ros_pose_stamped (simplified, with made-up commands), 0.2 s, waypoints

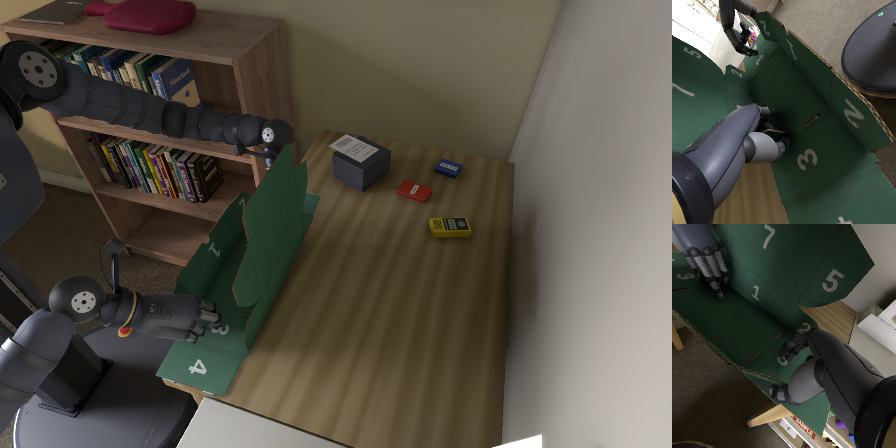R 428 21 809, 2 28 -96, 96 27 10, 47, tips 15 16 124, 24 78 125, 6 77 125, -10 40 66, -21 39 60. L 493 308 794, 18 8 -98, 2 100 9, 22, tips 17 -54 120, 18 -117 119, 3 -66 121, -13 -81 122, -27 -90 109. Base. Camera 802 -321 1505, -19 68 -71, 97 26 -1
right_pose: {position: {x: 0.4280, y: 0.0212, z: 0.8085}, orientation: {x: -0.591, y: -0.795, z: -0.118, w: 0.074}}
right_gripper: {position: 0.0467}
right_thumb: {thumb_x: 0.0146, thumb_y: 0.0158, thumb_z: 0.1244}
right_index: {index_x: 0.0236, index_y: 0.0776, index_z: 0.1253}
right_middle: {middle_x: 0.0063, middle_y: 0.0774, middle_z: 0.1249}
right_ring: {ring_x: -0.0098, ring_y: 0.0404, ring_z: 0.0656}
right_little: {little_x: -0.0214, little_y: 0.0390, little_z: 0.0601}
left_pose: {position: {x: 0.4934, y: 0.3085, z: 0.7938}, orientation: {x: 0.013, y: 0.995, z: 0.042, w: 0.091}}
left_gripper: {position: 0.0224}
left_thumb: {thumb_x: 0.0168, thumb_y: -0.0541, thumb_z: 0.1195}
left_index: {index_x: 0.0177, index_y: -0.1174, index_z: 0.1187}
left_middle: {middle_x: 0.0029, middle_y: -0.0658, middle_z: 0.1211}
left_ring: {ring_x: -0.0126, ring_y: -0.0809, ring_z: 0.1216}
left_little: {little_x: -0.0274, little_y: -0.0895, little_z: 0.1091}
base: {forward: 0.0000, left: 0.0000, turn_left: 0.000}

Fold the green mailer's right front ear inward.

right_pose: {position: {x: 0.4528, y: 0.0411, z: 0.8225}, orientation: {x: -0.558, y: -0.824, z: -0.070, w: 0.069}}
right_gripper: {position: 0.0462}
right_thumb: {thumb_x: 0.0154, thumb_y: 0.0161, thumb_z: 0.1244}
right_index: {index_x: 0.0235, index_y: 0.0776, index_z: 0.1251}
right_middle: {middle_x: 0.0063, middle_y: 0.0766, middle_z: 0.1249}
right_little: {little_x: -0.0210, little_y: 0.0390, little_z: 0.0598}
left_pose: {position: {x: 0.4911, y: 0.3127, z: 0.7712}, orientation: {x: 0.017, y: 0.995, z: 0.064, w: 0.079}}
left_gripper: {position: 0.0074}
left_thumb: {thumb_x: 0.0178, thumb_y: -0.0583, thumb_z: 0.1179}
left_index: {index_x: 0.0232, index_y: -0.1144, index_z: 0.1209}
left_middle: {middle_x: 0.0037, middle_y: -0.0564, middle_z: 0.1189}
left_ring: {ring_x: -0.0126, ring_y: -0.0807, ring_z: 0.1216}
left_little: {little_x: -0.0272, little_y: -0.0907, little_z: 0.1083}
